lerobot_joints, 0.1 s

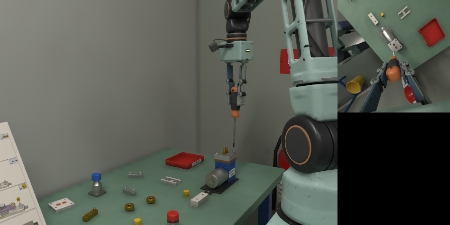R joints 38 9 -7 92 1 78 -114, 343 -313 284, 0 0 -100, 93 -37 0, 30. Torso joints 376. Base. Camera -69 605 402, 59 -79 -16, -80 -60 -2
{"j1.pos": 38.4, "j2.pos": 9.4, "j3.pos": -7.5, "j4.pos": 92.1, "j5.pos": 1.2, "j6.pos": 78.5, "j7.pos": -114.5, "grip.pos": 22, "t1.pos": 375.8, "forward.pos": 0.0, "left.pos": 0.0, "turn_left.pos": 0.0}

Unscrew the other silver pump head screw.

{"j1.pos": 35.5, "j2.pos": 7.3, "j3.pos": -9.6, "j4.pos": 94.6, "j5.pos": 1.1, "j6.pos": 78.1, "j7.pos": -85.2, "grip.pos": 15, "t1.pos": 375.9, "forward.pos": 0.0, "left.pos": -0.1, "turn_left.pos": 0.0}
